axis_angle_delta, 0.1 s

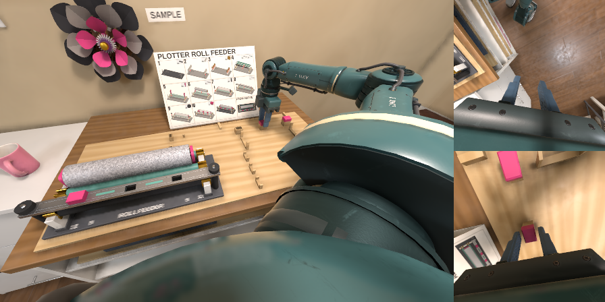R 383 -572 898, 1 0 -100, -87 50 -1, 36. L 332 329 1046, 0 0 -100, -34 94 0, 37. Base. Head -45 45. Camera 87 -57 1294, 50 -50 -71, -71 -71 0

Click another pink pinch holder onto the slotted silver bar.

right position: -0.1 -0.1 0.0; gripper: 0.0
head: 0.1 0.0
